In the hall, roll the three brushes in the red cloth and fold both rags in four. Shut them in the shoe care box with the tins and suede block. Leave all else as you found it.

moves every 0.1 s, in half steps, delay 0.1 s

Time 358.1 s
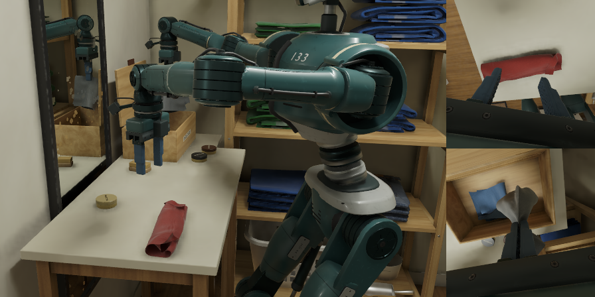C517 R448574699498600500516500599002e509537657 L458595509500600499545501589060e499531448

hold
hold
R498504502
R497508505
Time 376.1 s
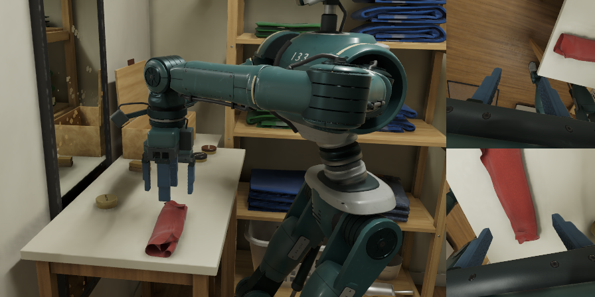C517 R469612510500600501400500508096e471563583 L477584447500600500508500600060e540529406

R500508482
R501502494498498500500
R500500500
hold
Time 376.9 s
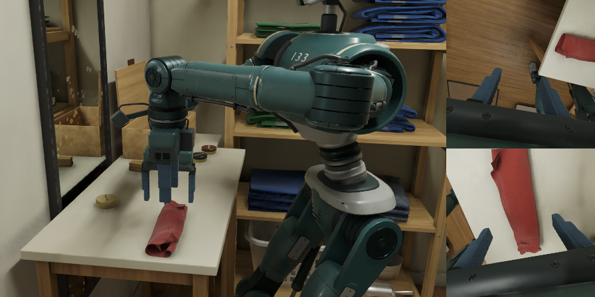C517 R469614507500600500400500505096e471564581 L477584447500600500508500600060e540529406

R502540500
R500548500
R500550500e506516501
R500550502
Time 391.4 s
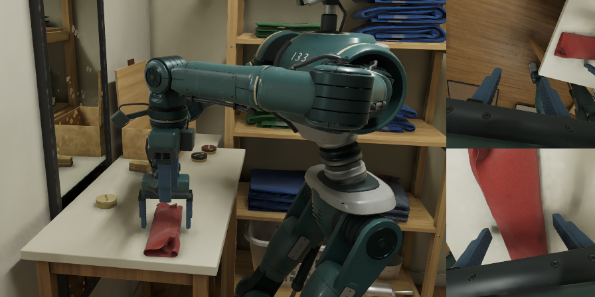C517 R467632507500600500400500496098e474571581 L477584447500600500508500600060e540529406

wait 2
R500500500
hold
R500502500
R500504500
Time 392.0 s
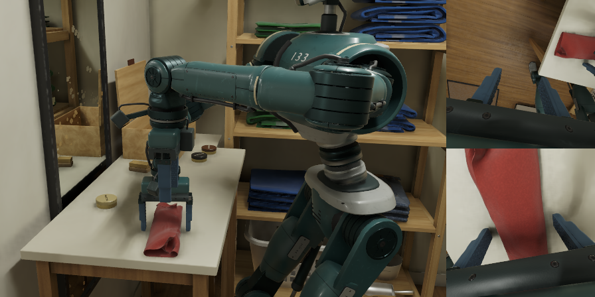C517 R467633507500600500400500496098e474572581 L477584447500600500508500600060e540529406

R500506500
R500506500
R500506500
R500506500
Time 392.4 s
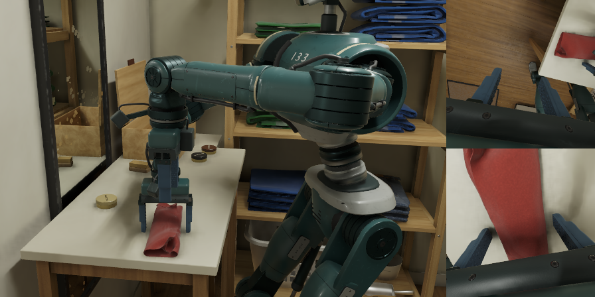C517 R467634507500600500400500496098e474572581 L477584447500600500508500600060e540529406

R500506500
R500506500
R500500500
hold
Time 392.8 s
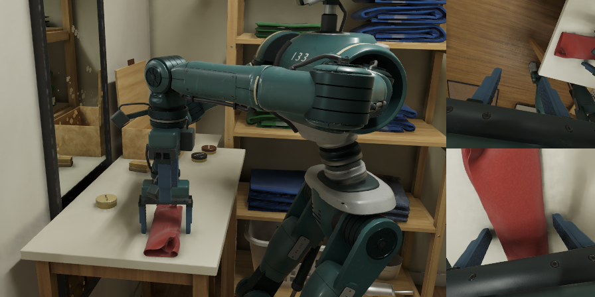C517 R467635507500600500400500496098e475572581 L477584447500600500508500600060e540529406

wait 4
R500500500500500500488
hold
hold
hold
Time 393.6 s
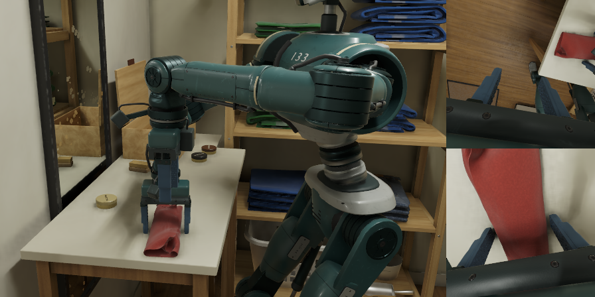C517 R467635507500600500400500496086e475572581 L477584447500600500508500600060e540529406

R500500498500500500490
hold
hold
hold
R500500500500500500492
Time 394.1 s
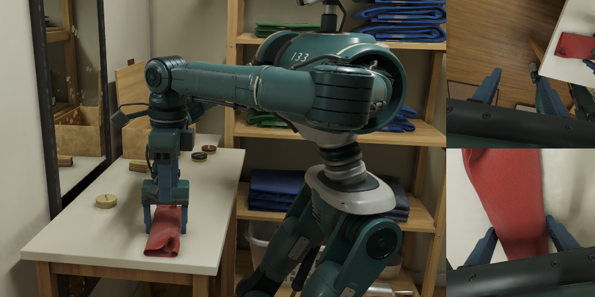C517 R467635507500600500400500496076e475572581 L477584447500600500508500600060e540529406

hold
R500500500500500500490
R500500500500500500490
hold
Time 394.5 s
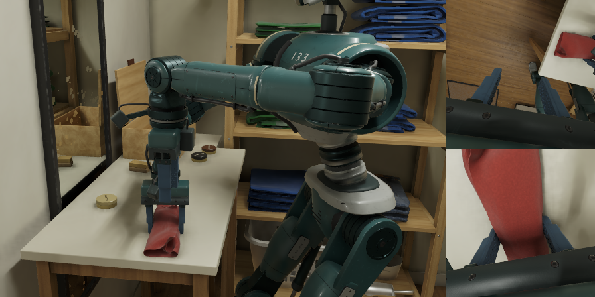C517 R467635507500600500400500496058e475572581 L477584447500600500508500600060e540529406

R500500500500500500503
R500500500500500500495
hold
hold
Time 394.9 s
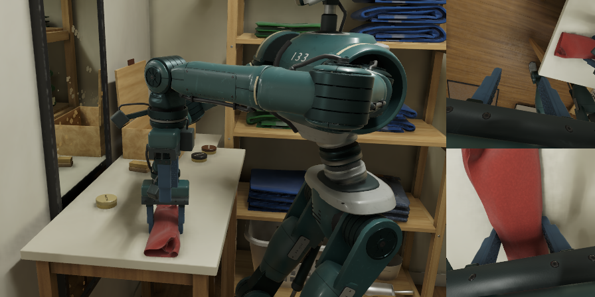C517 R467635507500600500400500496055e475572581 L477584447500600500508500600060e540529406

hold
R500500502500500500490
R500500502500500500490
R500500500500500500503
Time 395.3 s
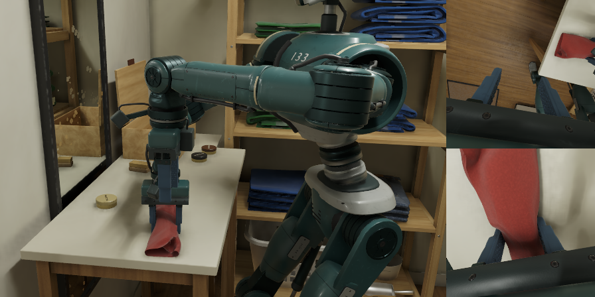C517 R467635507500600500400500496044e475572581 L477584447500600500508500600060e540529406

hold
R500500500500500500490
R500500500500500500490
hold
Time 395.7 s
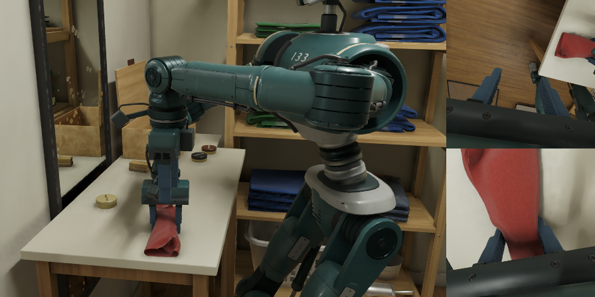C517 R467635507500600500400500496043e475572581 L477584447500600500508500600060e540529406

hold
hold
R500500500500500500490
hold
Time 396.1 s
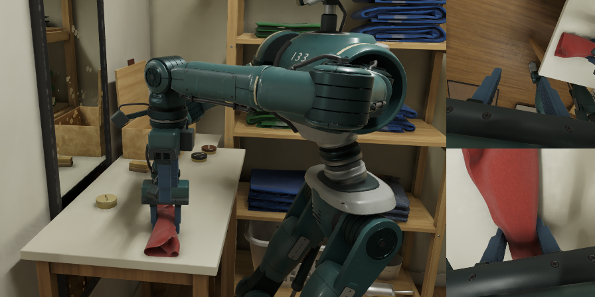C517 R467635507500600500400500496043e475572581 L477584447500600500508500600060e540529406

R500500500500500500490
hold
hold
hold
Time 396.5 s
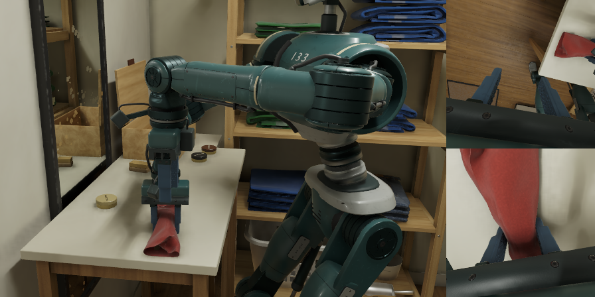C517 R467635507500600500400500496042e475572581 L477584447500600500508500600060e540529406

hold
hold
hold
hold
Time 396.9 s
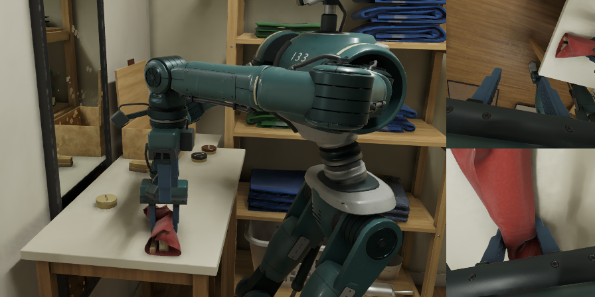C517 R465635508499600500400499498042e474572581 L477584447500600500508500600060e540529406

hold
hold
hold
hold
hold
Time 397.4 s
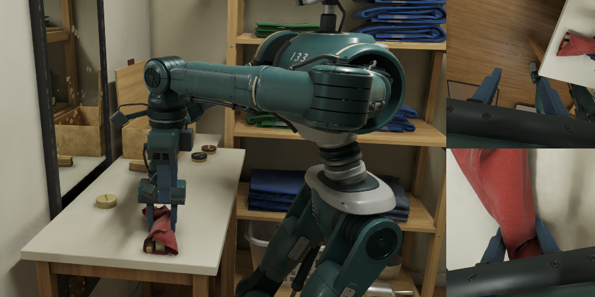C517 R465635508498600500400498499042e474572581 L477584447500600500508500600060e540529406

hold
hold
hold
hold
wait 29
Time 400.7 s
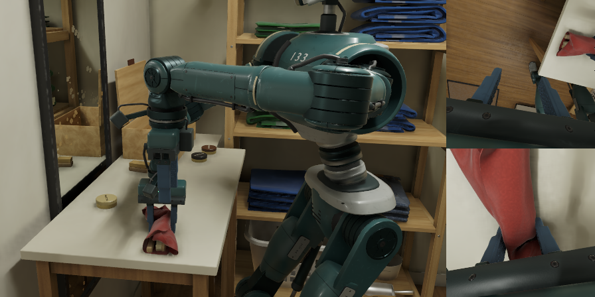C517 R465635508498600500400498499042e474572581 L477584447500600500508500600060e540529406

hold
hold
hold
hold
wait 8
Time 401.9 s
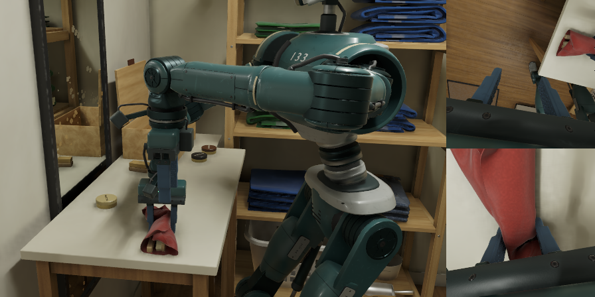C517 R465635508498600500400498499042e474572581 L477584447500600500508500600060e540529406

hold
hold
hold
hold
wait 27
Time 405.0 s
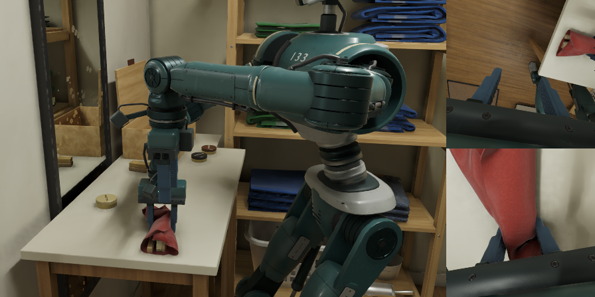C517 R465635508498600500400498499042e474572581 L477584447500600500508500600060e540529406

hold
hold
hold
hold
hold
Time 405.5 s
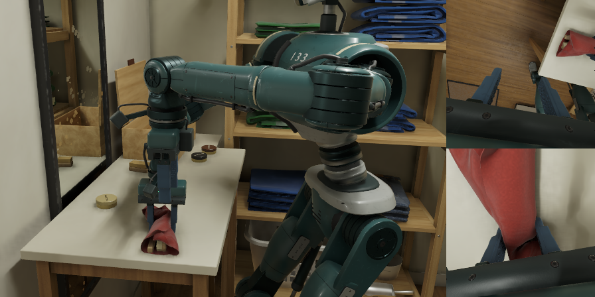C517 R465635508498600500400498499042e474572581 L477584447500600500508500600060e540529406

hold
hold
hold
hold
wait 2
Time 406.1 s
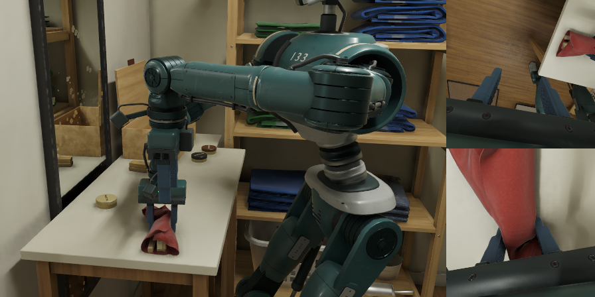C517 R465635508498600500400498499042e474572581 L477584447500600500508500600060e540529406

hold
hold
hold
hold
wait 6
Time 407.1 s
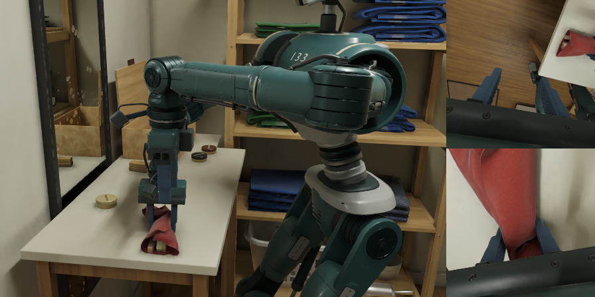C517 R465635508498600500400498499042e474572581 L477584447500600500508500600060e540529406

hold
hold
hold
hold
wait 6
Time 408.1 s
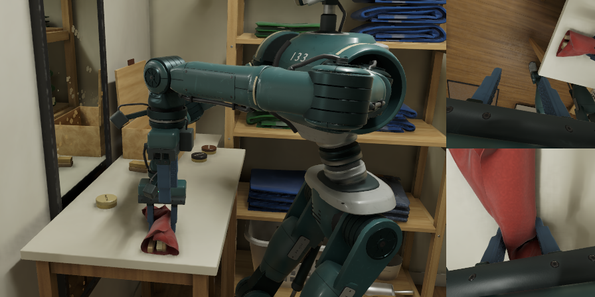C517 R465635508498600500400498499042e474572581 L477584447500600500508500600060e540529406

hold
hold
hold
hold
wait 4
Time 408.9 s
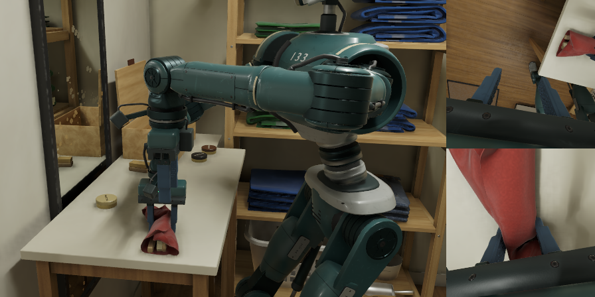C517 R465635508498600500400498499042e474572581 L477584447500600500508500600060e540529406

hold
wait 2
R520498496
R520496496
R517494494
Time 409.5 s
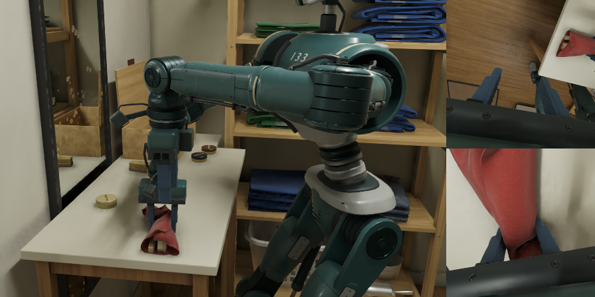C517 R465634508498600500400498499042e474572581 L477584447500600500508500600060e540529406

R521496493
R521494493
R523494495
R520494496
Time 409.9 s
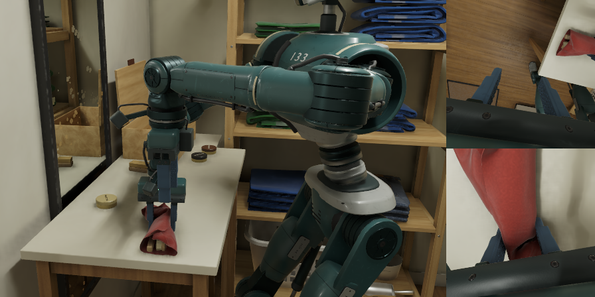C517 R464633508498600500400498499042e474571581 L477584447500600500508500600060e540529406

R522496495
R521494493
R521494493
R521494493
